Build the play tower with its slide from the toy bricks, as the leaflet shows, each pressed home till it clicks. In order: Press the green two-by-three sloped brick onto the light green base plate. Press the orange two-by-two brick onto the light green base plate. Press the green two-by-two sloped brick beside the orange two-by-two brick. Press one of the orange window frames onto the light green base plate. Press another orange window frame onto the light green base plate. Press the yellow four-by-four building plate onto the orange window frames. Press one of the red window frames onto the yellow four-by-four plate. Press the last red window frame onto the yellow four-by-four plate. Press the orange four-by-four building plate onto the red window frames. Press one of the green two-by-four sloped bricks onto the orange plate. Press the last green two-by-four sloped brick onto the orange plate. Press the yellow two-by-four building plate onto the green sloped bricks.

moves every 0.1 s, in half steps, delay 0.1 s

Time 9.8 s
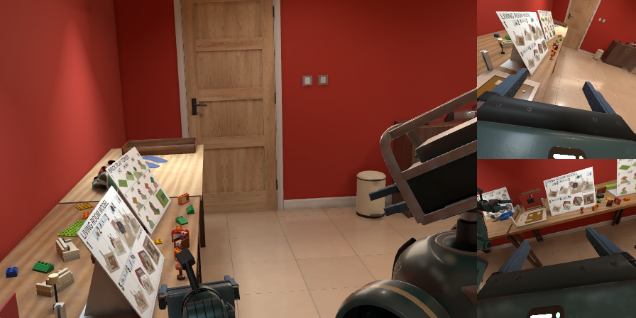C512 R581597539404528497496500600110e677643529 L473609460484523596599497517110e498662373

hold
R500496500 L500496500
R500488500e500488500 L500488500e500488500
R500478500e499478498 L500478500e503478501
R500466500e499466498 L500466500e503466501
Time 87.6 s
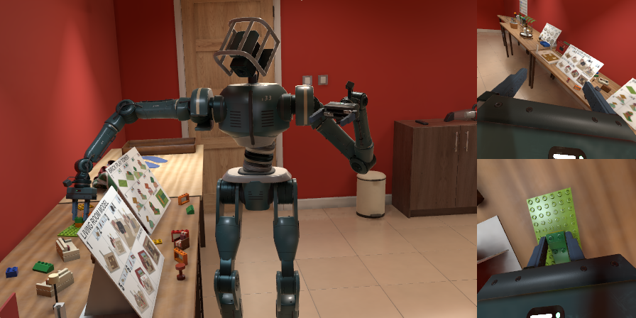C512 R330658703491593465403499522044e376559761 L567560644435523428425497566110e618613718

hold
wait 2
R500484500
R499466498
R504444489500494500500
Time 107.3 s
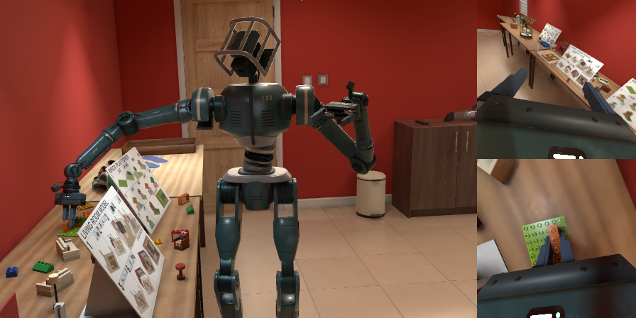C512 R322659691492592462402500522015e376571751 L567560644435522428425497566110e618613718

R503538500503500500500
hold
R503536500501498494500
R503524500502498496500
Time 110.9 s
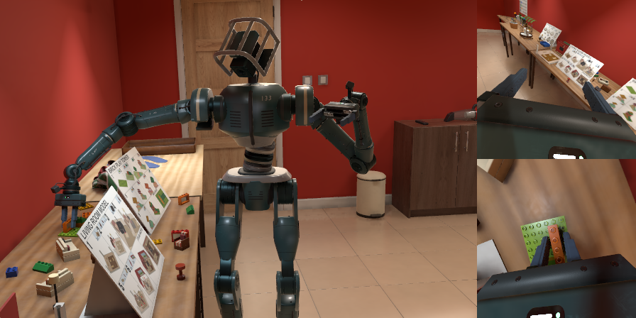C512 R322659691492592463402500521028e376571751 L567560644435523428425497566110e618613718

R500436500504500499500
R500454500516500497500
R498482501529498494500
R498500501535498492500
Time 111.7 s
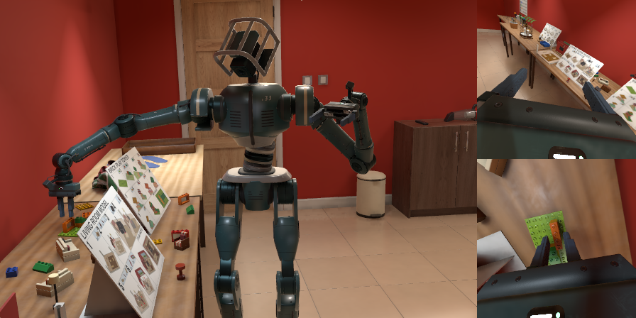C512 R322649692498600491402500521028e377572744 L567560644435523428425497566110e618613718

R501502502512500498500
R500500503507500499500
R500500500
hold
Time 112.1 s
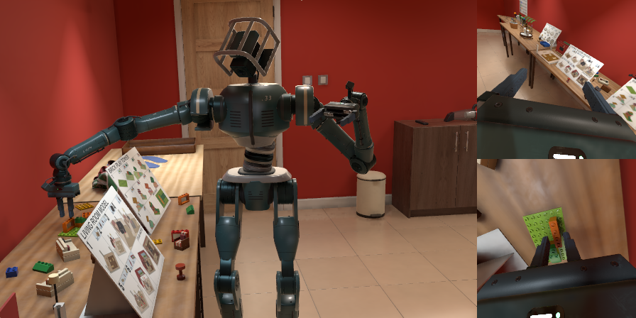C512 R322650693500600499402500521028e378574738 L567560644435523428425497566110e618613718

hold
R500500500500500500472
hold
hold
hold
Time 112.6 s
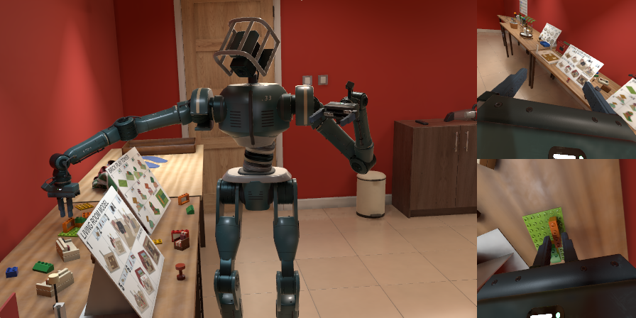C512 R322650693500600499402500521017e378574738 L567560644435523428425497566110e618613718

hold
hold
hold
hold
R500506500
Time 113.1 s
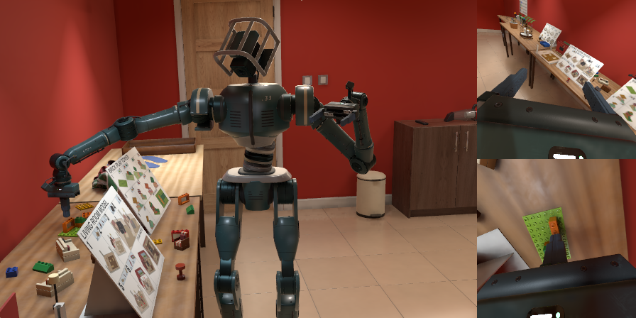C512 R322650693500600499402500521000e378574738 L567560644435523428425497566110e618613718

R500512500
R500514500
R500514500
R500514500
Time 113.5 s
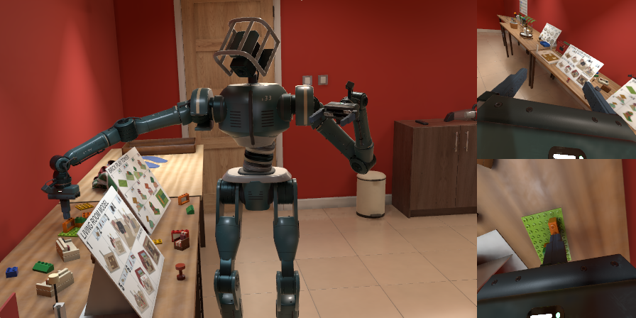C512 R322652693500600499402500521000e379575737 L567560644435523428425497566110e618613718

R500516500
R500520500
R500530500
R500526500
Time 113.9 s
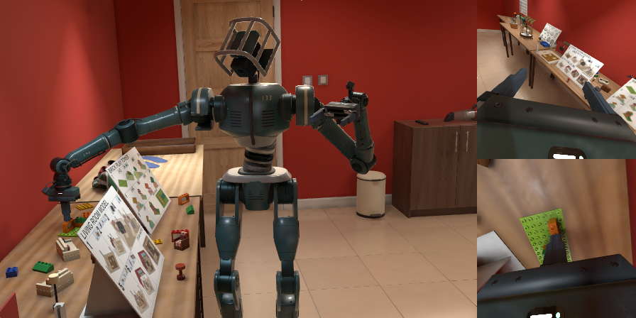C512 R322654693499600499402500522000e379577735 L567560644435522428425497566110e618613718

hold
R500514500
R500504500
R500502500
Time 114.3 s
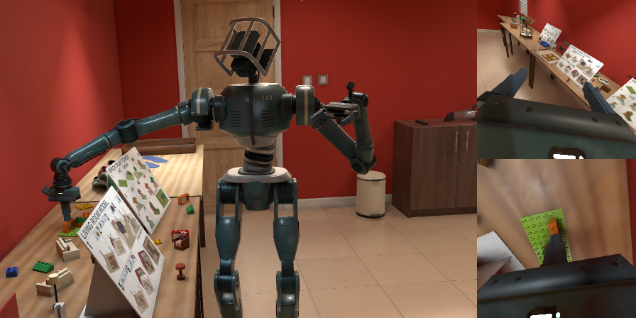C512 R322654693500600499402500521000e379577736 L567560644435522428425497566110e618613718

hold
hold
hold
R499488498
R499472498
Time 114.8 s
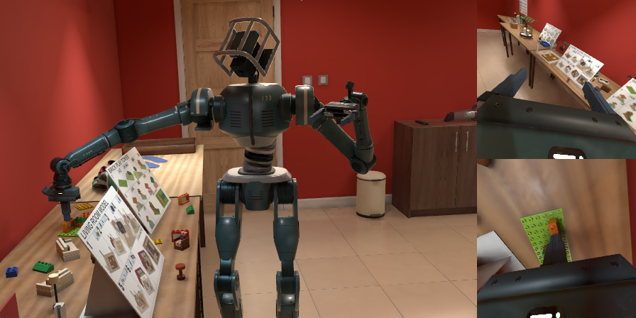C512 R322654693500600499402500521000e379577736 L567560644435523428425497566110e618613718

R498452501
R498436501
R499422498
R499416498
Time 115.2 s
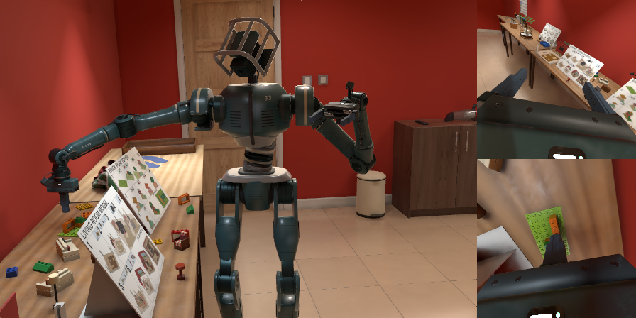C512 R322643693499600499402500521000e377572740 L567560644435523428425497566110e618613718

R500422500
R500432500
R500448500500500500500
R499462498
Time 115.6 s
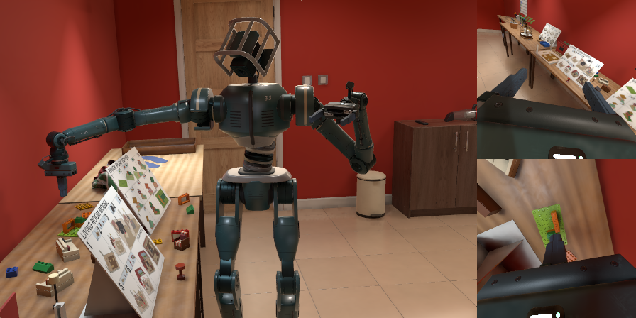C512 R322627693500600499402500521000e376566744 L567560644435523428425497566110e618613718

R500478500
hold
R500500500
hold
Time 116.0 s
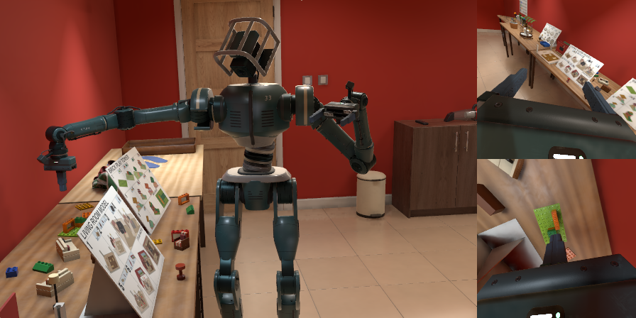C512 R322624693500600499402500521000e376565745 L567560644435523428425497566110e618613718

B500500499
B496503493
B489507481
B480513466
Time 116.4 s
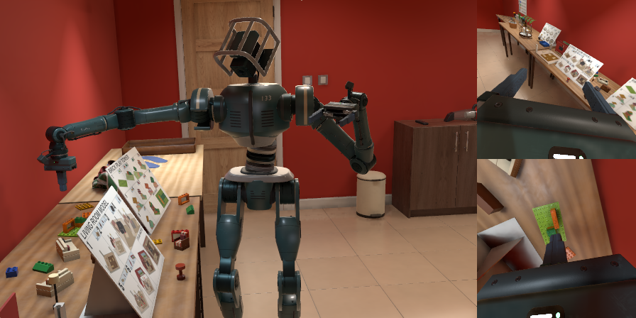C512 R322624696500600499403500523000e376565746 L566560644434523429426497567110e618613718

R501498504498500501500 B473518452
B467522442
B462526433
B459528427
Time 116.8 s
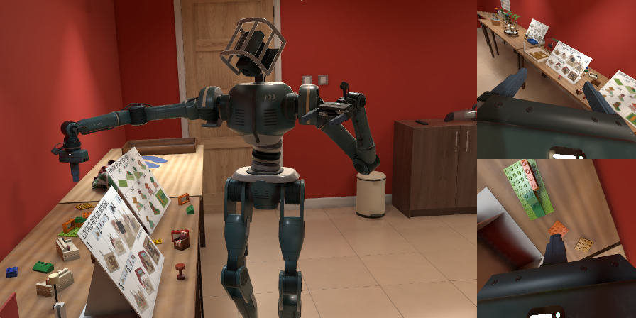C512 R324624734499600499407500536000e384565772 L558560648424523439437497577110e621613714

B458530422
B457531422
B458530424
B461528429
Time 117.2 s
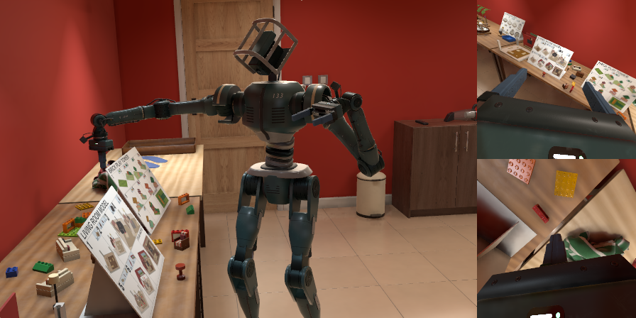C512 R341624798499600499419500558000e412565825 L547560657412523459458497590110e624613705

B466524437
B471520447
B477515460
B484510472
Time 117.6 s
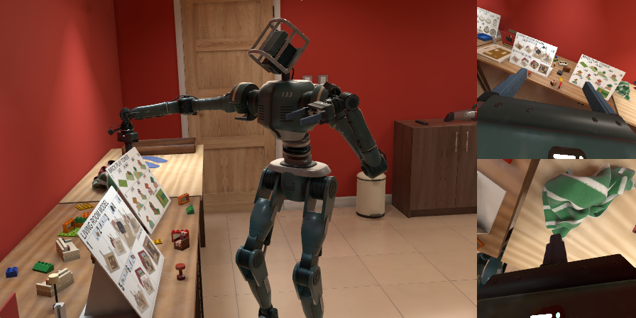C512 R361624836498600499429500570000e434564851 L541560664406523474472497596110e624613699

B493504487
hold
hold
hold
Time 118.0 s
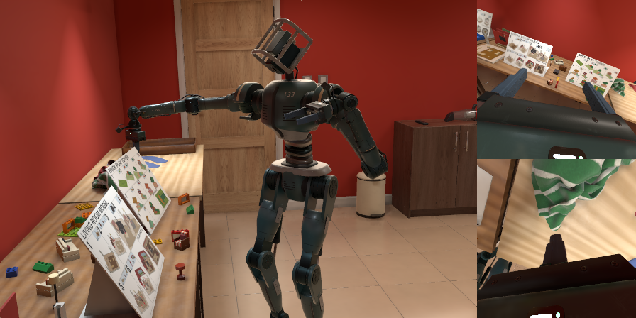C512 R363624841499600499430500572000e438564855 L540560665406523476475497597110e624613698

hold
hold
hold
R509504490499498502540
R521508479498498501540
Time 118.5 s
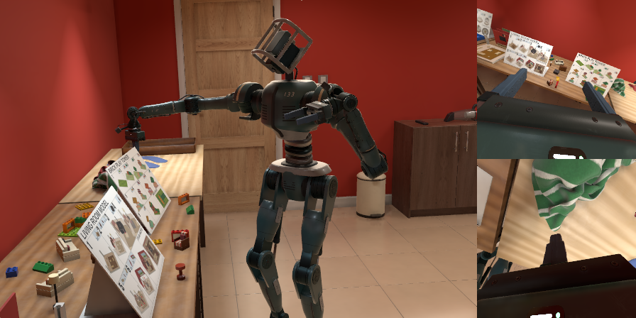C512 R363624841498600499430500572000e438564856 L540560665406523476475497597110e624613698

R537514465497496503540
R550518452494496505533
R562520439494494505500
R571522431493492504500
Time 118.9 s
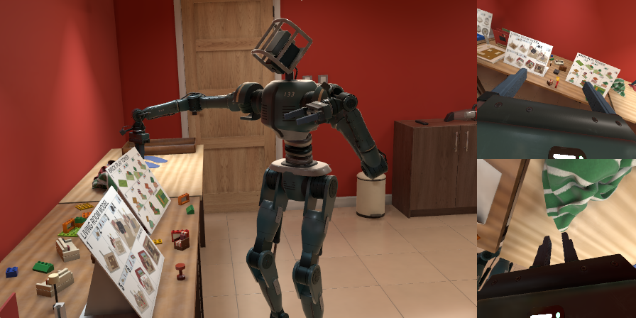C512 R370626834496600497429499570026e441562861 L540560665406523476475497597110e624613698

R574524426492492506500
R574526426492492506500
R574524426490492505500
R574524426490492505500
